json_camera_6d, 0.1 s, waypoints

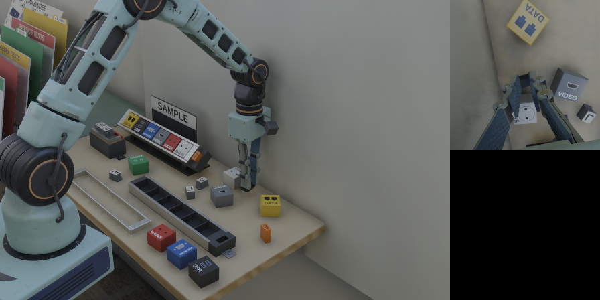R 62 71 1328, 2 90 44, -63 35 -69, 17. Base. Camera 744, 2 -88 -48
{"arm": {"position": [0.062, 0.071, 1.328], "rotation": [0.774, 0.261, -0.577, -0.633, 0.351, -0.690], "gripper": 0.017}, "base": [0.000, 0.000, 0.000]}

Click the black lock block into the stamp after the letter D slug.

{"arm": {"position": [0.013, -0.004, 1.298], "rotation": [0.768, 0.275, -0.578, -0.640, 0.353, -0.683], "gripper": 0.000}, "base": [0.000, 0.000, 0.000]}
